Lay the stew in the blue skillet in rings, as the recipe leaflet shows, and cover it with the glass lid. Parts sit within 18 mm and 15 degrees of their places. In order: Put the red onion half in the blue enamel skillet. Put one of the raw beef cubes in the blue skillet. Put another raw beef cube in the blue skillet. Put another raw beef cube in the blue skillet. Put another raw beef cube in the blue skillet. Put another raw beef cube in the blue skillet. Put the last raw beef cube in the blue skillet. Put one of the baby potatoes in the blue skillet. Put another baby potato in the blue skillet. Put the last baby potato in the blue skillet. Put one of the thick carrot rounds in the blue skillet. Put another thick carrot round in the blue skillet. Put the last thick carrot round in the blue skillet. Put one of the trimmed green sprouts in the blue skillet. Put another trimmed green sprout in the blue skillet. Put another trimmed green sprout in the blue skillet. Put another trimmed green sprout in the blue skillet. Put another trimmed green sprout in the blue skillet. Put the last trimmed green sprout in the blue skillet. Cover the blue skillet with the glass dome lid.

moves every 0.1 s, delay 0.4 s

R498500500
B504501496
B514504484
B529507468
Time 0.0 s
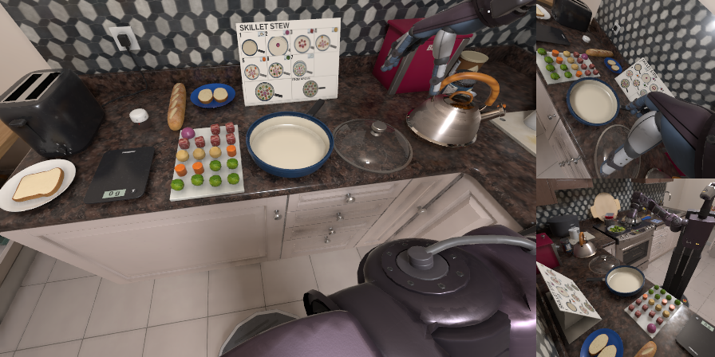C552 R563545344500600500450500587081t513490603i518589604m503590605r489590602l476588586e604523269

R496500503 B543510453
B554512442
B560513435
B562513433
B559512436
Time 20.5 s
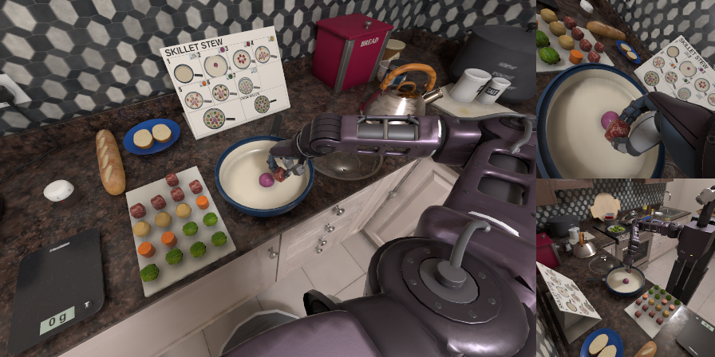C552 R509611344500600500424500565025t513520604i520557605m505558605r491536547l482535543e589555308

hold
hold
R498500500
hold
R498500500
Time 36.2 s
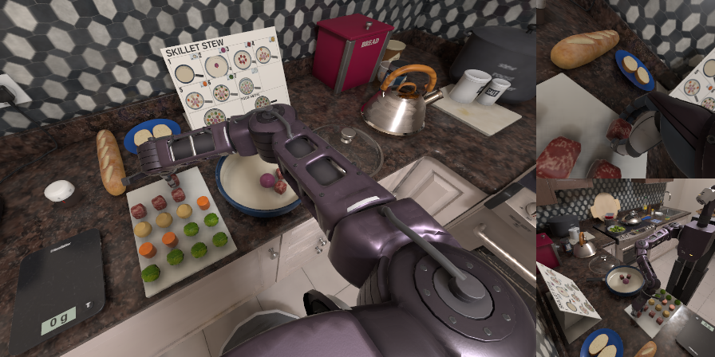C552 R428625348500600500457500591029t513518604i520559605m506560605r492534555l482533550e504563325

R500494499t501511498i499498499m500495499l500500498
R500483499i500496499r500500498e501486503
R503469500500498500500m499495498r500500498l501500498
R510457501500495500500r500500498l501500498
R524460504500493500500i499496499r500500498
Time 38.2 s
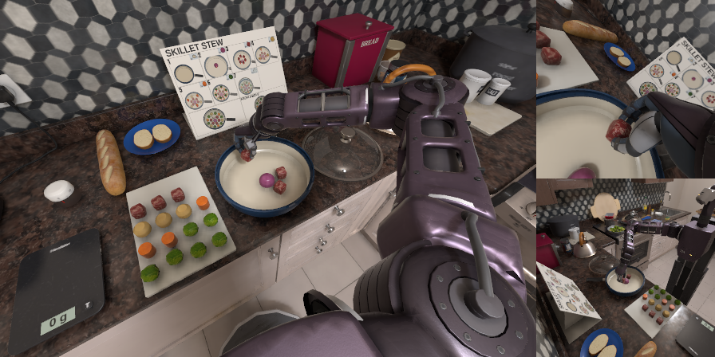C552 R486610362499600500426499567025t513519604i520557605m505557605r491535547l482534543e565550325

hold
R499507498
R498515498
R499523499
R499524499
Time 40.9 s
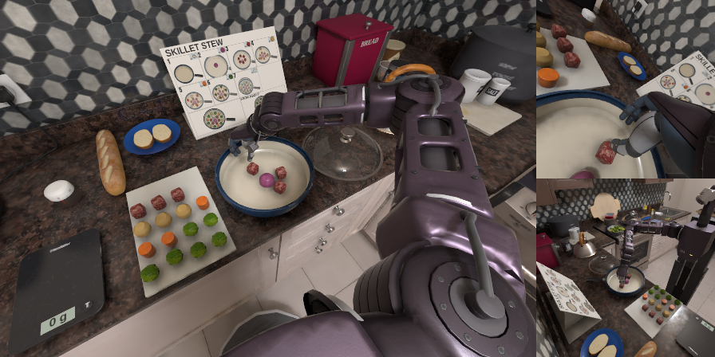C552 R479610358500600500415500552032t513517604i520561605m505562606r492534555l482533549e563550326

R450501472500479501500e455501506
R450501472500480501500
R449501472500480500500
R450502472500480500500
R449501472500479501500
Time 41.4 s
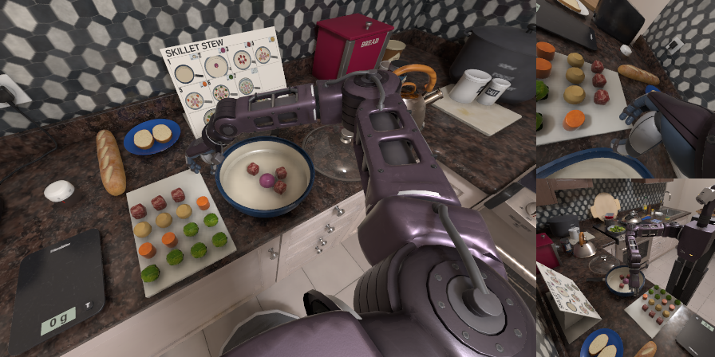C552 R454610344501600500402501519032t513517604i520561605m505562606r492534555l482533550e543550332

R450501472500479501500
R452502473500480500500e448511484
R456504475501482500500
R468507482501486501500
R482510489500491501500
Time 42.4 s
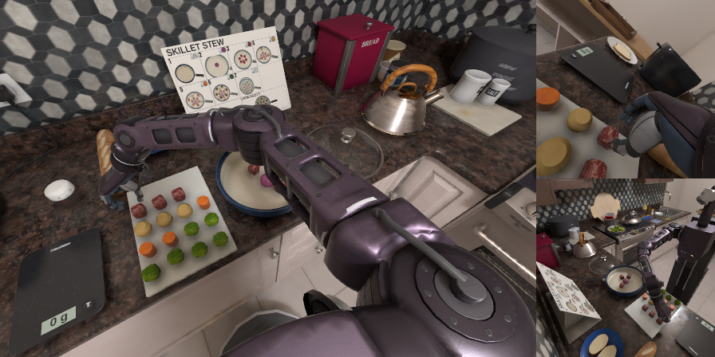C552 R412615321500600499409500459032t513517604i520561605m505562606r492534555l482533550e497561323

hold
hold
R500510499t500497500i500503500m500503500
R500521499
R500525500
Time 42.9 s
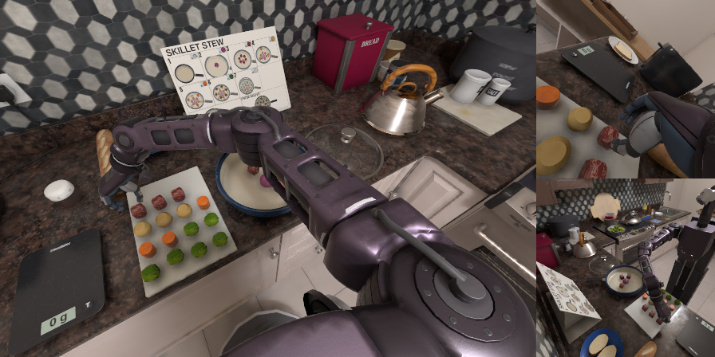C552 R412615321500600500409500458032t513517604i520561605m505562606r492534555l482533550e496561322

R500520500
R500511499
R500504498
hold
hold
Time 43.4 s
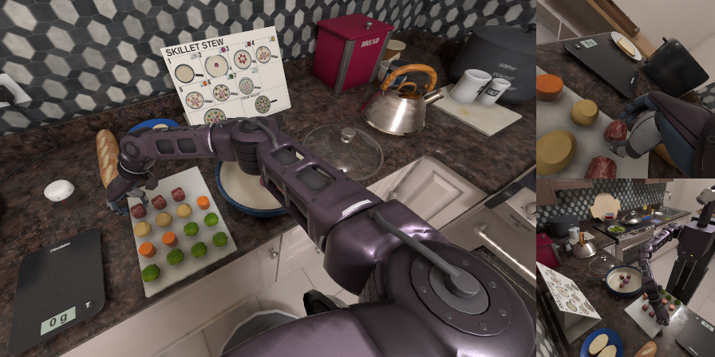C552 R412623322500600500409500458037t513515604i520564605m505565606r492534555l482533550e496566321

Rt500506500i500495500m500494500
hold
Rt500505500i500495500m500494500
Rt500502500i500495500m500494500
Rt500499500i500495500m500499500
Rt500501500i500499500m500498499
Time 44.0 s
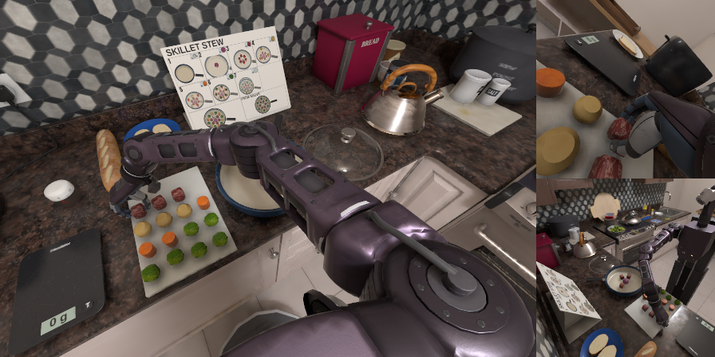C552 R412625322500600500409500458032t513517605i520562605m505562606r492534555l482533550e495568320

Rt500507498i500499499m500497498l501500499
Rt501512498i499497499m500495498r500500497l501500498
R500493499i499496499
R500482499m500495499l501500498
R504468500t500509498r500500498l501500498e507477509
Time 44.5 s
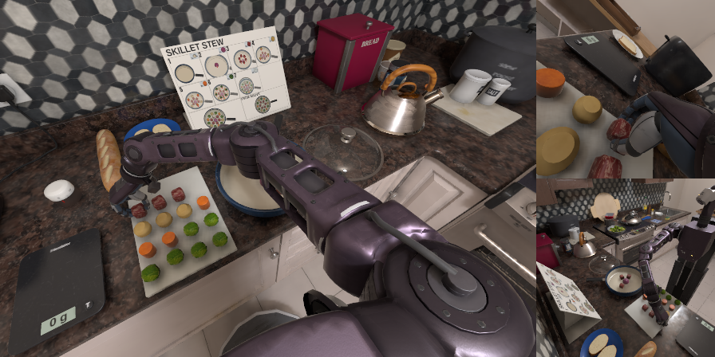C552 R412624322500600500409500458028t513517605i520557606m505558606r492534555l482533550e495567320

R512457503r500500498
R527460509500501500500r500500498l500500498
R543476515500502500500
R554492519500502500500r500500498l500500498
R557499520500502500500e556498514
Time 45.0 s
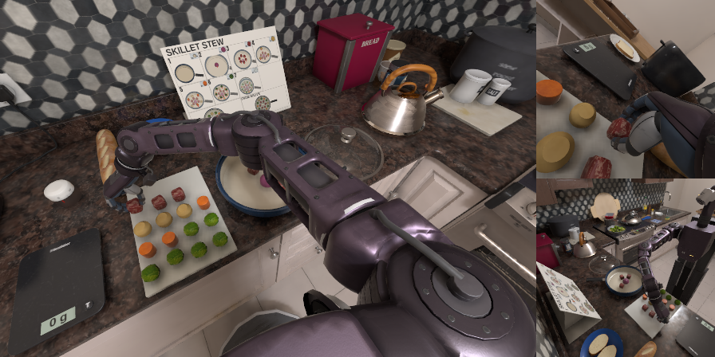C552 R413615322500600500409500458026t513520604i520558605m505558606r492534552l483533547e497563322

R556500519e555499509
R556500519499501499500r500501498l500501499e553497505
R556500519499502499500
R556500520
R556500520500502499500
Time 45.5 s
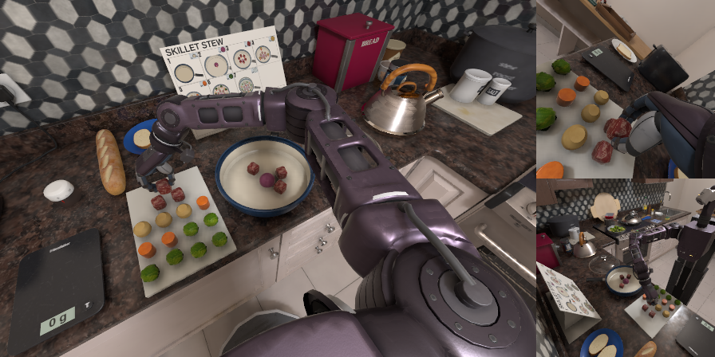C552 R436607331499600501408500461026t513520604i520558605m505558606r492534549l482533545e519556331

R556500519
R554502518500502500500e542501490
R552506518e539501488
R541513514e528503490
R523519507500501499500
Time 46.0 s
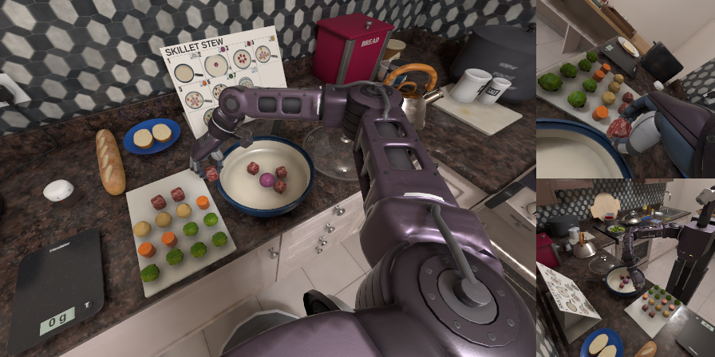C552 R465607342500600500407500464026t513520604i520558605m505558606r492535548l482534544e545556331

R507517502
R500509500
R499502499
hold
hold
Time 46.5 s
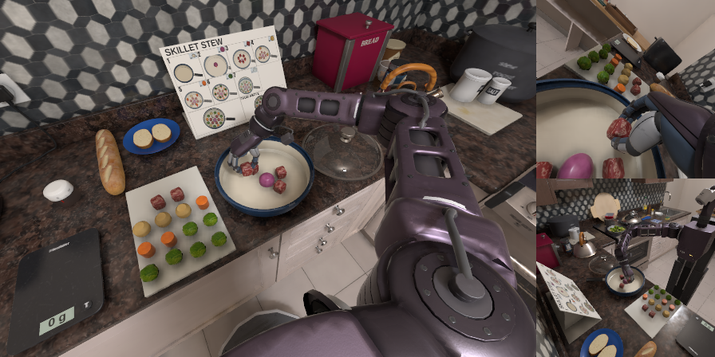C552 R484613349500600500406500466026t513520604i520558605m505558606r492535548l482534544e561557326

R500507499
R499515499
R499522499
R499524499
R499520498
R500513498
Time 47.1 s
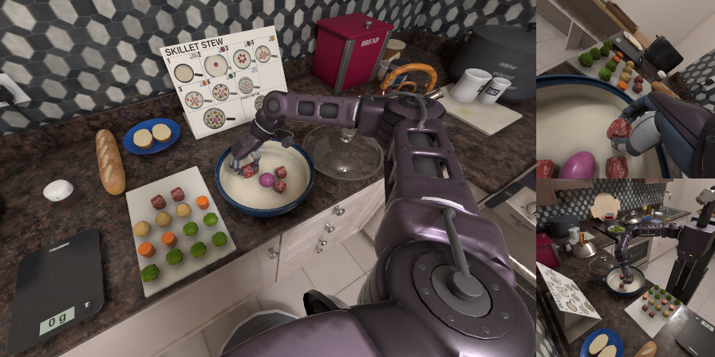C552 R485615349500600500406500466026t513520604i520558605m505558606r492535548l482534544e561559326

hold
R500501499
hold
hold
Rt500506499i500497500m500496499r500501500l500501499
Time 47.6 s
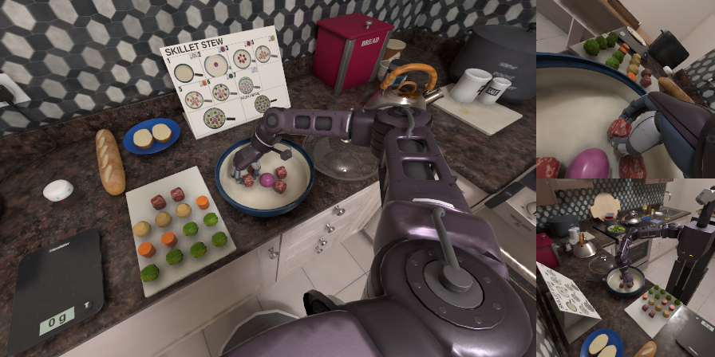C552 R485625349500600500406500466026t513520604i520558605m505558606r492535548l482534544e560563326

Rt500502500i500499500m500499500l500501500
Rt500499500i500501500m500501500r500499500l500500501
Rt500497500i500503500m500503500r500499500l500499500
Rl500499500
R499500499
Ri500501500m500501500r500500502l500500502
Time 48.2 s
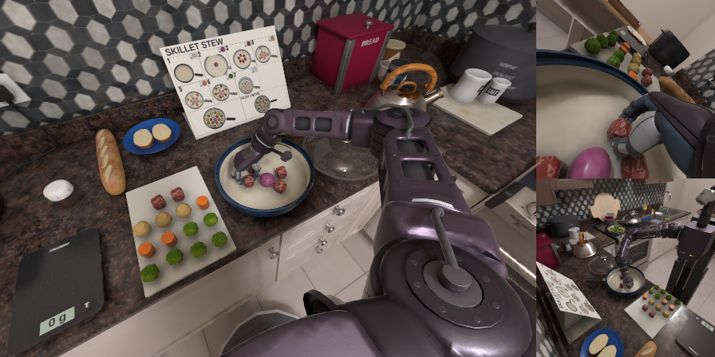C552 R485626349500600500406500466027t513519605i520558606m505559606r492535548l482535543e560564326

Rt500501500r500500505l500499503
R500497499
R500488499r500500502l501499504
R498476498r500500502l501500503
R492462496500499500500e501483502
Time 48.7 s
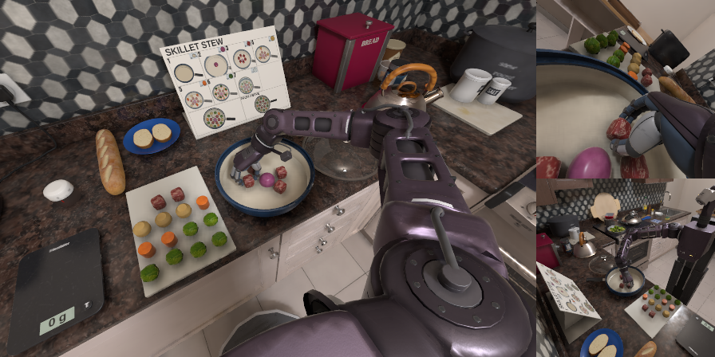C552 R485626349500600500406500466032t513516605i520561606m505562606r492534549l482534545e560564326

R484456494500498500500l500500501e494479505
R468469488500496500500r499500502l500500501
R453487484500495500500
R444499481500495500500
R443501481500495500500r500500501e452503509
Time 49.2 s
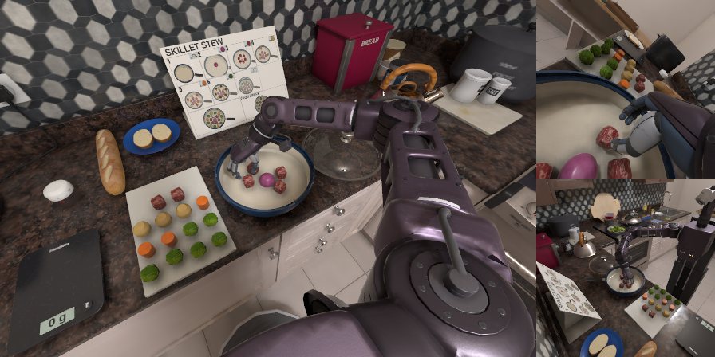C552 R483615348500600500406500465032t513517605i520561606m505562606r492534554l482533549e560560326

R445502481500495500500e451501506
R445502481500495500500e448500503
R445503480500495500500
R444502480501495501500
R447502481501495501500
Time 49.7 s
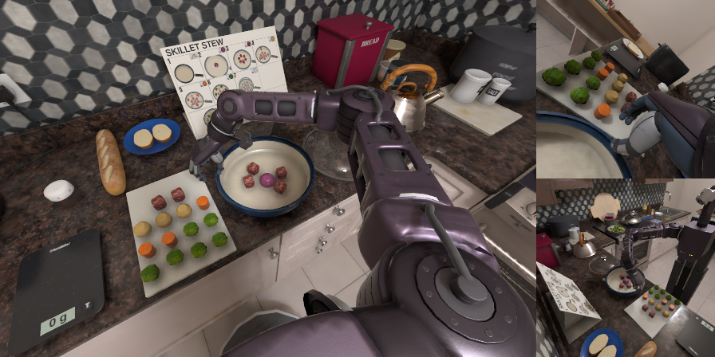C552 R459610340500600500410500457032t513517605i520561606m505562606r491534555l482533550e543558331

R452504483500496501500
R466508487500497500500
R481510492
R492507497501499501500
hold
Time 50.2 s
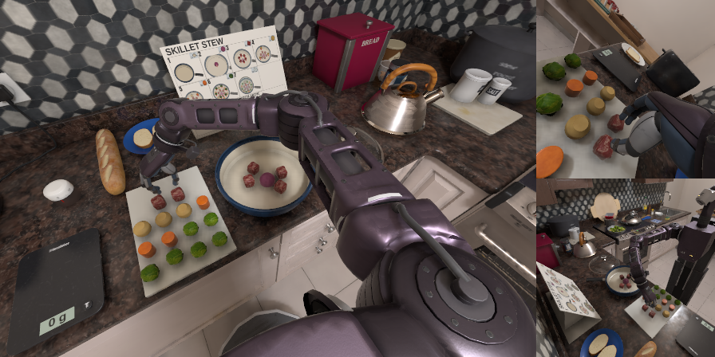C552 R431611331500600500414500449032t513517605i520561606m505562606r491534556l482533550e516559330

hold
hold
R500510498t500497500i500503500m500503500
R500521498e497509497
R500525499
